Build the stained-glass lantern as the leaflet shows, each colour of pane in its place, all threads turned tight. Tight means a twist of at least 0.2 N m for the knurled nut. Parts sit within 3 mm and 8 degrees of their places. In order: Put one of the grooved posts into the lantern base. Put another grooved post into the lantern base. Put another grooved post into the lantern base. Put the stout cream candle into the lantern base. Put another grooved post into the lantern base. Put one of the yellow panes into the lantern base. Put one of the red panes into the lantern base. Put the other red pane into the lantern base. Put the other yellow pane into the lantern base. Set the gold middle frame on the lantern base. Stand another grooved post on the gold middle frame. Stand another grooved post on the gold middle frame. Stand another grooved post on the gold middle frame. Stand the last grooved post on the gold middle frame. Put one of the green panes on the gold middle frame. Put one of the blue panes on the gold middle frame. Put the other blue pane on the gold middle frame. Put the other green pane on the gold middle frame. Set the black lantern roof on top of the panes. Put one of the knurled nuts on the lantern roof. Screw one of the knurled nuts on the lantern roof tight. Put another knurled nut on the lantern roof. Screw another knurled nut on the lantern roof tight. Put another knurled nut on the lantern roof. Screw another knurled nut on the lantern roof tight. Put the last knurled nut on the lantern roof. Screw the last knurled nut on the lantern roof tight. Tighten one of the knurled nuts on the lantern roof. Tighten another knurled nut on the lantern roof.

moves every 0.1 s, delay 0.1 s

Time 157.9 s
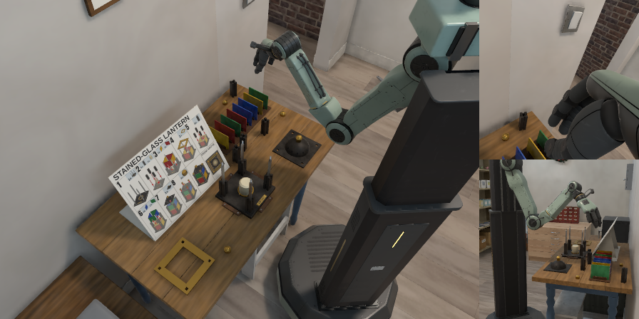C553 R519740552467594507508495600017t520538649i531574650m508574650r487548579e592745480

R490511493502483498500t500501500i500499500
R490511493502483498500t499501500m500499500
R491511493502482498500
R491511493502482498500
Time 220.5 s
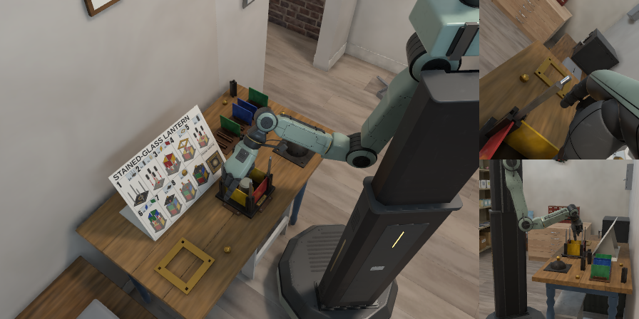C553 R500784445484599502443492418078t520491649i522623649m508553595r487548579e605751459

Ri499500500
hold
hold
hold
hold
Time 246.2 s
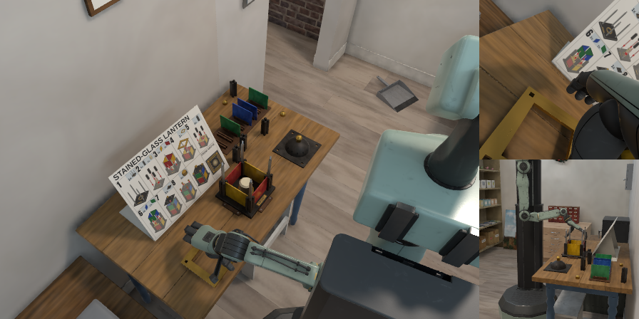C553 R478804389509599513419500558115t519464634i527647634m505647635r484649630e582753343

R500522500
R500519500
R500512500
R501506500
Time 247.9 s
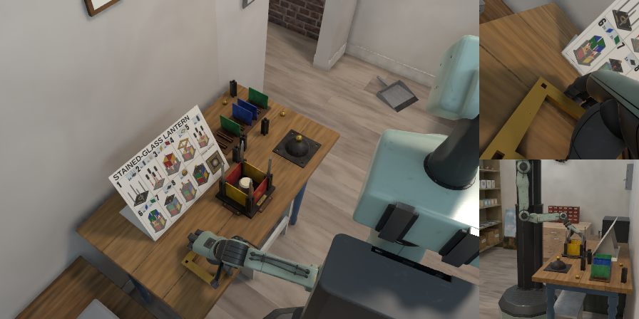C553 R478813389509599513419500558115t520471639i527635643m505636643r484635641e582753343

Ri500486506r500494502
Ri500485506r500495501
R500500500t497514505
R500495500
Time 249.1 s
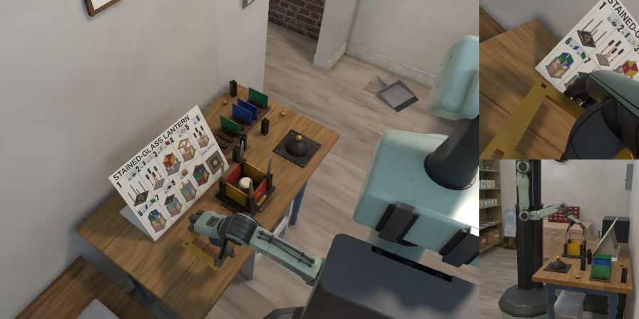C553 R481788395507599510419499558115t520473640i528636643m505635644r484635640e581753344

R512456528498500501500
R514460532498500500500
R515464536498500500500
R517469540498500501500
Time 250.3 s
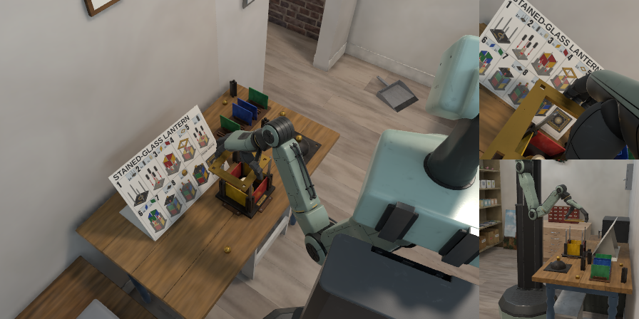C553 R502753445501600501418500558115t519473640i528636644m506635645r484635640e564748373

R511517523
R507514514t498512504i499484505m500493502r500495502
R503508507
R501504502
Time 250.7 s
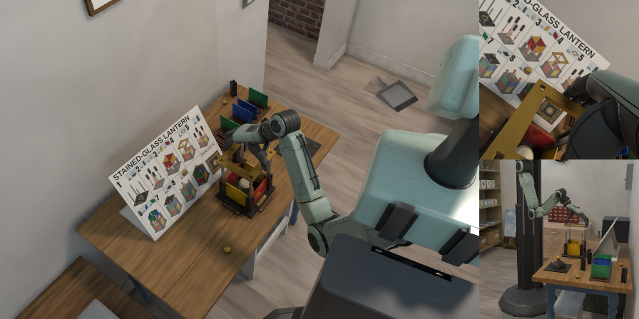C553 R507760457500600500418500558115t518473640i528636644m505635645r484635640e566747377

hold
hold
hold
hold
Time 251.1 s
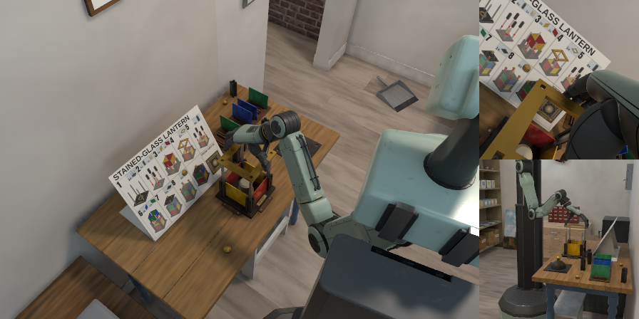C553 R508761457500600500418500558115t519473640i528636644m505635645r484635640e566747376

Rt499512503r500494502
R500501500499500502500
R500503500498500503500
R500505500
R501505500499500500500t496510503i499482506
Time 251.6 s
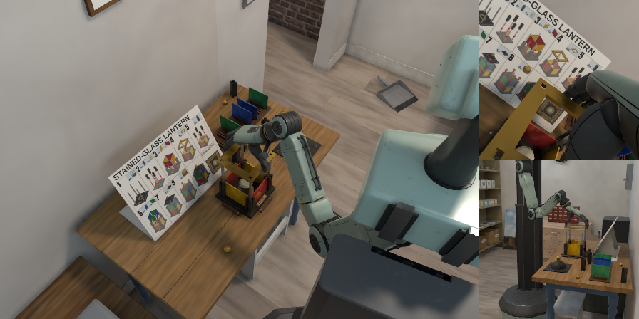C553 R507762457498600499418499558115t521474640i527636643m505636645r484635641e567747376

R500505500
R500504500
R500504500
R500505500
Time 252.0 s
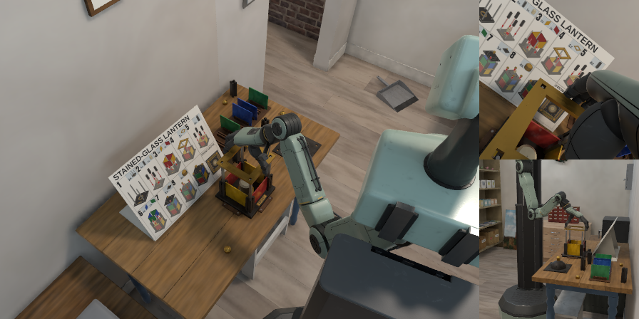C553 R507765457498600498418500558115t520473640i527636643m505635645r484635641e567747376

R500505499t495510503i500482506m501493501
R500505499
R500505500
R501505500
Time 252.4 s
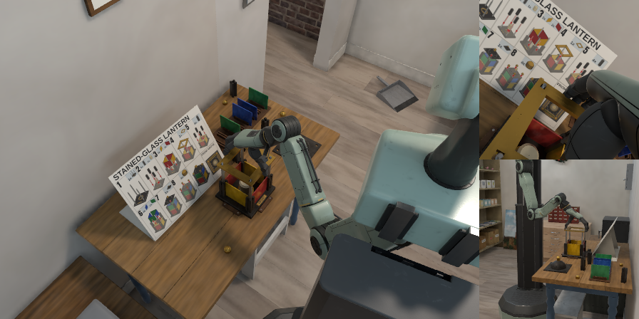C553 R507767457498600498418500558115t519473640i528636644m505635645r484635641e568748375

R501504500
R500504500
hold
hold
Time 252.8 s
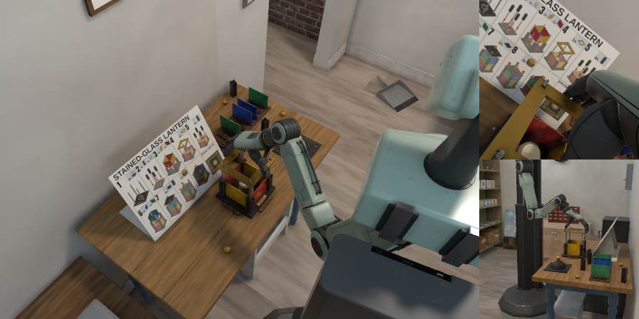C553 R507770457498600498418500558115t519473640i528636644m505635645r484635641e568748374

R500500500r501493502
R500504499
R500510499
R500515500
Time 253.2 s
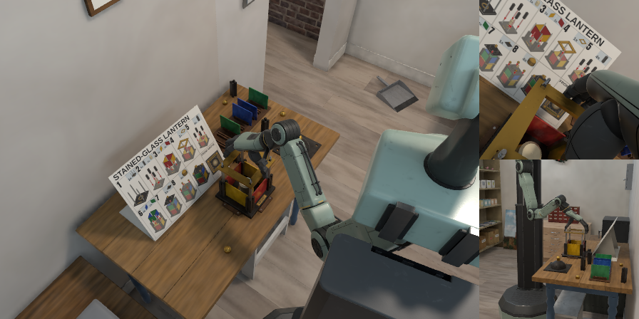C553 R507771457498600498418500558115t519473640i528636644m506635645r484635641e568748373

R500518500
R501519499
R501519499
R500519500t497509503i499482506
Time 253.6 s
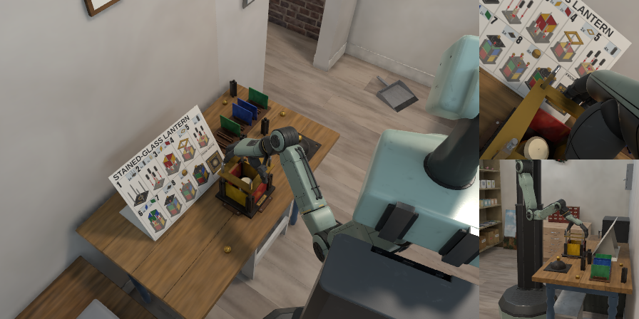C553 R508780457498600498418500558115t519473640i528636644m506635645r484635641e569749371

R500518500
R500517499
R500515499
R500511500
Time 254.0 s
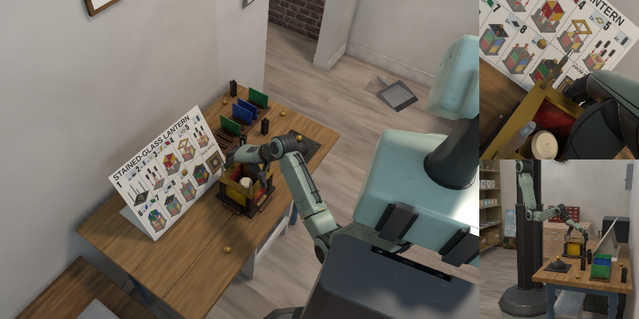C553 R507788457498600498418500558115t519472640i528635644m506635645r484634641e570750369

R500506500
R500502500
hold
R500500500t499510503m500495501
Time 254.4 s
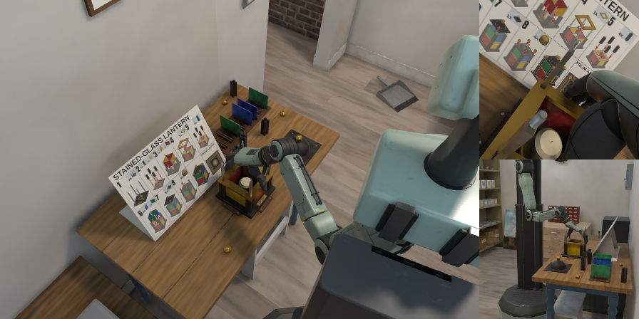C553 R507791457498600498418499558115t519472640i528635644m506635645r484634641e571750368

hold
R500501500t504507503i499487505m500496501r500495502
Rt498502501i500495502m500499500r500498501
Rt499500500i500499500m500500499r500500499
Rt499499499i500500499m500501499r500501499
Rt499499499i500500499r500501499
R500500500500500500500t499499499i500501500m500501500r500501499
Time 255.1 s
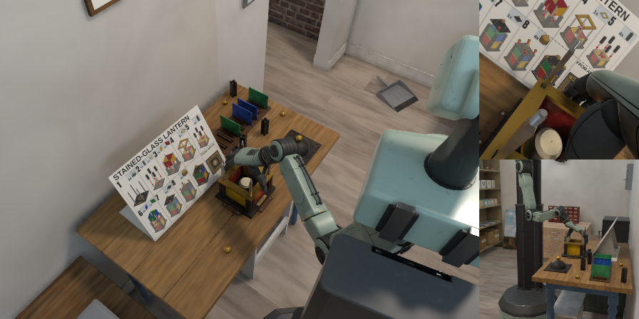C553 R507791457498600498418500558115t519471640i528637643m505636644r484636640e571750368

Rt502497498i500503499m500503498r500503498
Rt500495496i500507494m500507495r500507495
Rt499493493i500508492m500509492r500508494
Rt499497497r500508494
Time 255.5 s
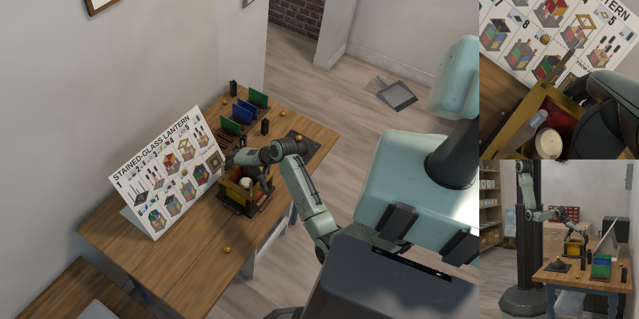C553 R507791457498600498418500558115t520467637i528641641m505640641r484640637e571750368

Rt500501500
Rt500501501
Rt500500501i499500500
hold
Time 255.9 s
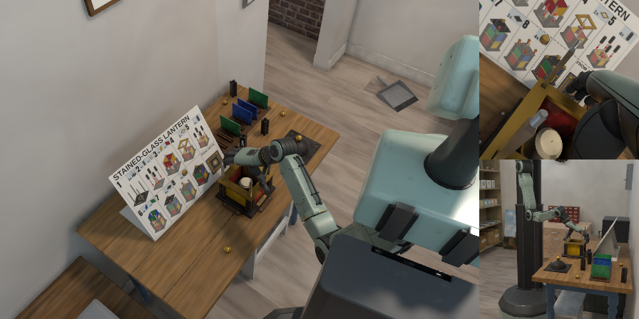C553 R507791457498600498418500558115t519464634i528647634m505647635r484647631e571750368

Rt500501501
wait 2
R500494500
R500487500
R500475500
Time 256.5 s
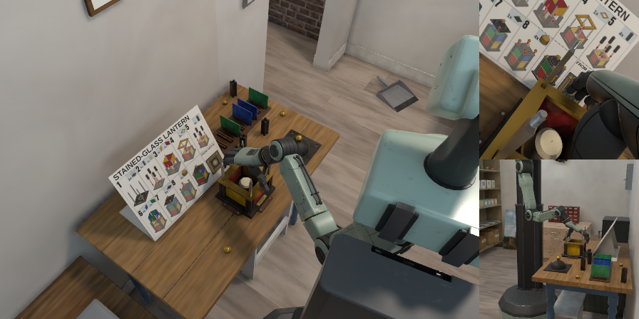C553 R507790457498600498418500558115t519465635i527647634m505647635r484648631e571750368

R500464499
R500456500
R500453500
R500458500
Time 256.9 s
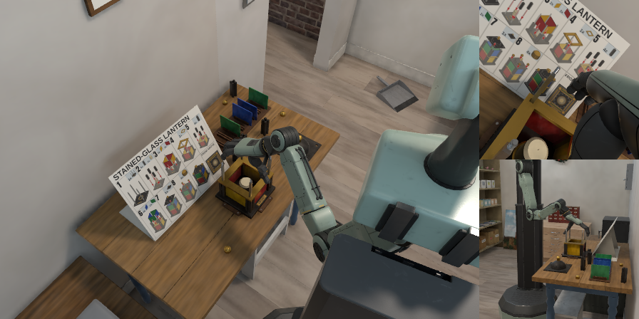C553 R507775457498600498418499558115t519465635i527647634m505647635r484648631e569749371

R500467500
R500477500
R500486500
R500494500
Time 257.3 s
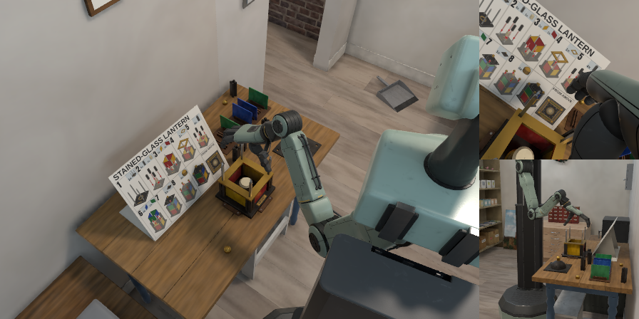C553 R507760457498600498418499558115t519465635i527647634m505647635r484648631e567747377

R500498500
hold
hold
Ri500499500
Rt500502502i499497503m500491503r500498501
